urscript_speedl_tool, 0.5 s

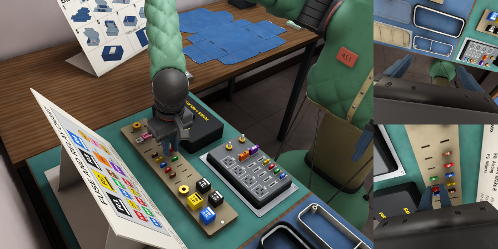R -24 640 596, 0 100 1, -80 0 -60, 18. L 355 408 329, 0 100 0, -62 0 79, 110. Camera 686, 2 68 74, 100 -3 0

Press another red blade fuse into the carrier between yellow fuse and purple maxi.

speedl(in_tool([0.132, -0.148, -0.074, 0.00, 0.00, 0.00]), a=5) # right
rq_move(233) # right
speedl(in_tool([-0.002, -0.001, -0.001, 0.00, 0.00, 0.00]), a=5) # left
rq_move(0) # left
